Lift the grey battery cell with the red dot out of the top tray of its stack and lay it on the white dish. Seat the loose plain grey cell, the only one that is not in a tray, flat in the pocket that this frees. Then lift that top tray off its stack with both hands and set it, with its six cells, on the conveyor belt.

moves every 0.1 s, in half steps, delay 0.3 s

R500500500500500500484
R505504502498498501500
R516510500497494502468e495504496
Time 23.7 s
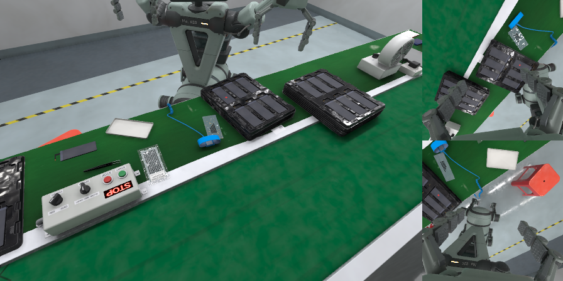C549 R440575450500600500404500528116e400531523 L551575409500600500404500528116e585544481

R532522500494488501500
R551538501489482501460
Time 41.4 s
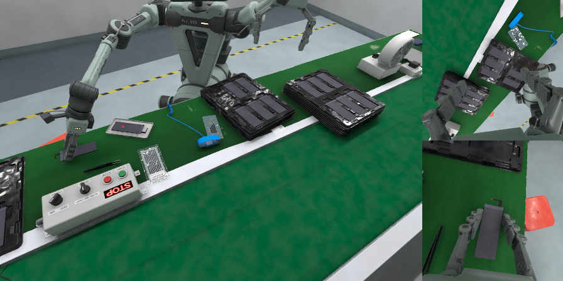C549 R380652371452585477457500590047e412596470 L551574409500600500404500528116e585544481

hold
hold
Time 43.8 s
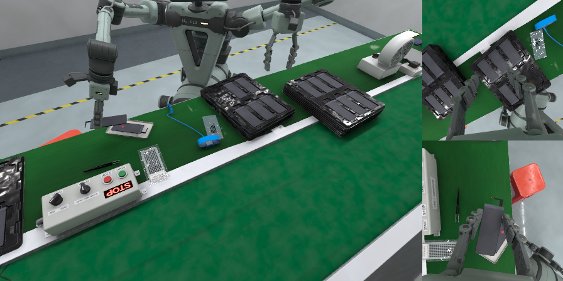C549 R411629389464593492480501598047e410574476 L562600427502598483401500485067e613565500

R597504560502532499500 L517536527496482497491e518538520
R599504559502532499500 L517536527495484496500e516530525
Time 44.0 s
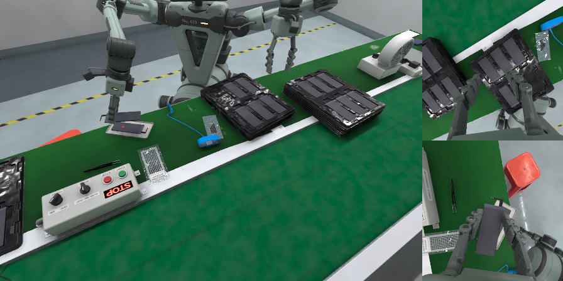C549 R421629396464593496492501600047e412570477 L564605430504598481402500478060e617570501

R599504559502532499500 L516536528494484497491e512518534
R600504561502532499500 L516536528494482497500e507496546
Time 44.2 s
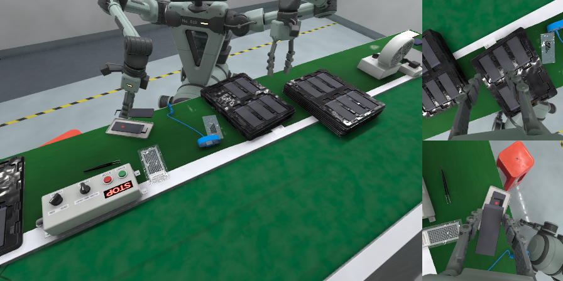C549 R432630402463593500504501600047e414568477 L566609433506597478404499472053e619576503

R598504562501532497500 L517536527496482497491e502476556
R597504560501532497500 L517538527496482497500
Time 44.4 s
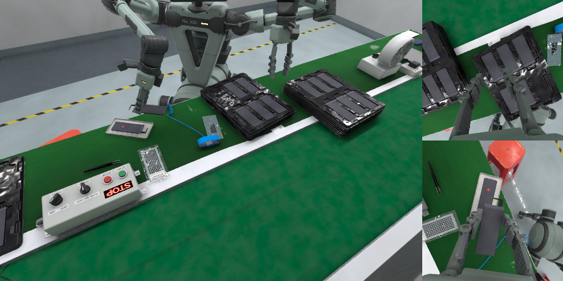C549 R443630409464593505516501599047e418567477 L567613436508597477406500466046e621580505

R597504560502532499500 L516538528494482497493
R599504559500532500500 L515536524495484496500
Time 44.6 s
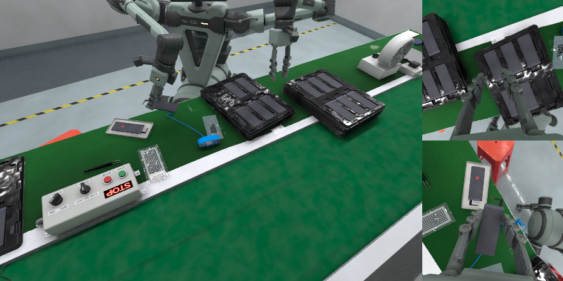C549 R454630416465593510527501596047e423566477 L569617439511596475409500459039e622581511

R597504559500532500500e551494501 L513534520496488497497
R597502559501532497500e552494503 L509532516497490499500
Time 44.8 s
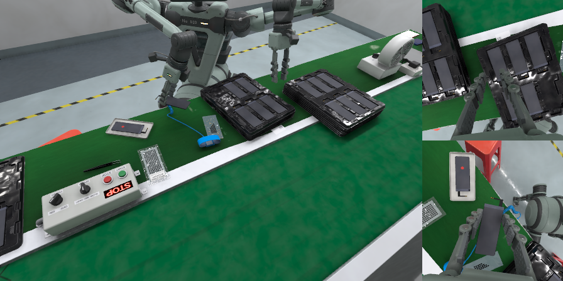C549 R464631422467593514539500592047e427565476 L571621442514596474412500453032e622578517

R597502560501532497500 L507530512499492498500
R597504559502532499500 L505524509499496498500
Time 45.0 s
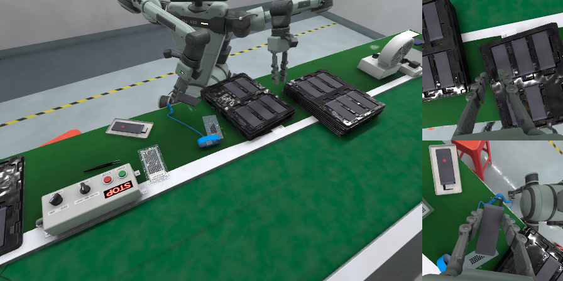C549 R475631429468593518550501587047e433565476 L573625445517595473415500447027e622576521

R596504557500530500500 L503520505500498500500
R589510553499528498500 L501514502500498500500
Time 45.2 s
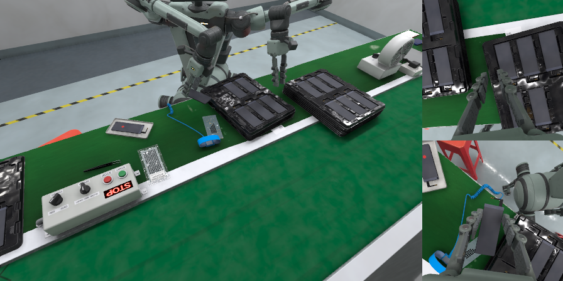C549 R486631435471593521560500580047e439564476 L574629446518594472417500444024e622576525

R574516546499524498500 L500510500
R548520528502516499500
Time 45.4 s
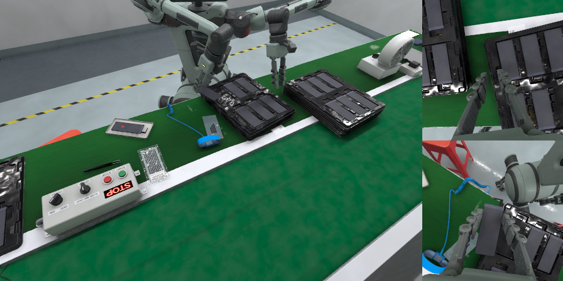C549 R497632442474593525569500572047e445564477 L574632447520594472418500443024e621575526

R523522512
R506516503501502497500
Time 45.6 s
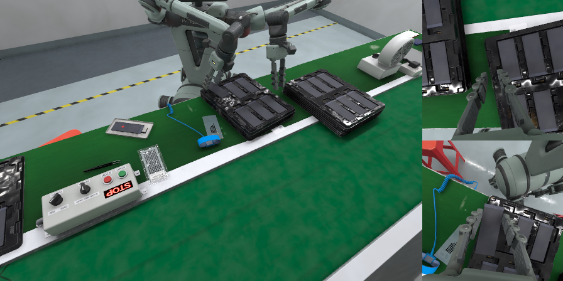C549 R507633448476593527577501564047e450565477 L575633448520594472419500442024e621575526

hold
hold
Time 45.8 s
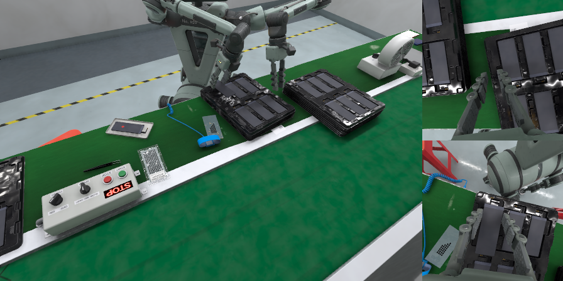C549 R513635452478593529581501559047e454566478 L575634448520594472419500442024e621575526

hold
R499510498498500501500
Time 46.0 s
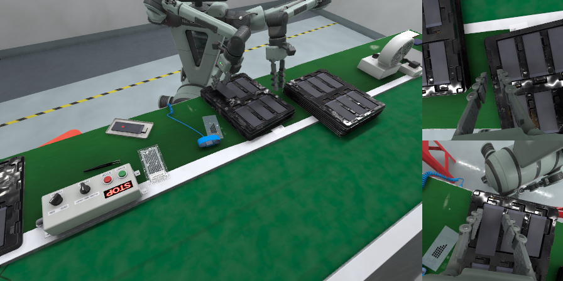C549 R514637452479593530581500558047e454567477 L575634448520594472419500442024e621575526

R499520498
R498526501
